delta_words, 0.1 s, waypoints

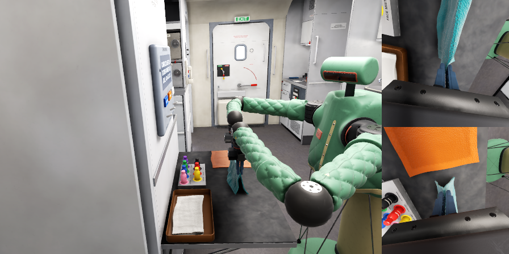R 222 574 1244, 0 100 0, 100 0 -4, 4. L 208 575 1029, 0 100 -1, 100 0 -4, 4. Base. Camera 694, -2 31 95, 100 5 0

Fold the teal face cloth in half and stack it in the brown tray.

R up 24 tipaway 0 close 2 L up 24 tipaway 0 close 2 B500500500
